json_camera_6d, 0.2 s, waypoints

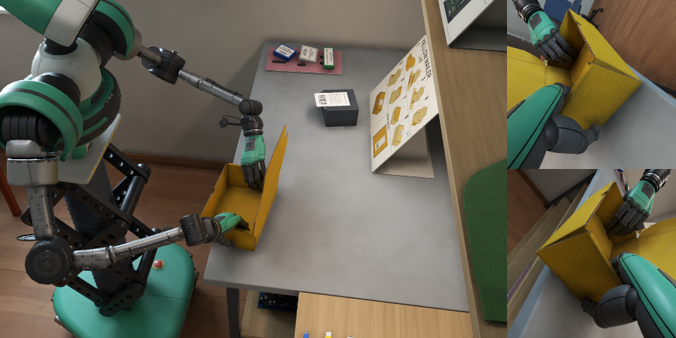R -55 202 1485, 40 67 62, 24 -73 63, 4, tips 16 42 122, 21 60 125, 4 60 125, -12 60 122, -27 61 109. L 15 32 1660, 35 79 50, 31 -61 73, 18, tips 16 -48 121, 21 -81 126, 4 -81 126, -13 -79 122, -27 -77 109. Base. Camera 2000, -1 -72 -70
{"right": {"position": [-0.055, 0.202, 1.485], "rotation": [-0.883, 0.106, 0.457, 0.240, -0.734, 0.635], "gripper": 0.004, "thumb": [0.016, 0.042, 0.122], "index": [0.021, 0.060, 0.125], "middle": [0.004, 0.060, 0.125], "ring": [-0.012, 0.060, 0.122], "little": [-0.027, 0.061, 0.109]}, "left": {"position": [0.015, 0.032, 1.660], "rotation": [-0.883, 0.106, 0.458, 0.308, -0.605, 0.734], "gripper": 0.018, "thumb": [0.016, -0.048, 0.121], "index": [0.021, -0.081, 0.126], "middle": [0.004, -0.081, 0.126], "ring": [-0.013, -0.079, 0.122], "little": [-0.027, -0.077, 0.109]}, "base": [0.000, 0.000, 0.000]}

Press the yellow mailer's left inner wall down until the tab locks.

{"right": {"position": [-0.057, 0.213, 1.480], "rotation": [-0.882, 0.103, 0.460, 0.249, -0.728, 0.639], "gripper": 0.000, "thumb": [0.018, 0.064, 0.111], "index": [0.020, 0.043, 0.118], "middle": [0.004, 0.049, 0.121], "ring": [-0.012, 0.056, 0.120], "little": [-0.027, 0.059, 0.109]}, "left": {"position": [0.019, 0.027, 1.670], "rotation": [-0.883, 0.108, 0.456, 0.301, -0.615, 0.729], "gripper": 0.000, "thumb": [0.019, -0.068, 0.110], "index": [0.021, -0.063, 0.123], "middle": [0.004, -0.070, 0.124], "ring": [-0.012, -0.074, 0.121], "little": [-0.028, -0.076, 0.109]}, "base": [0.001, 0.000, -0.001]}
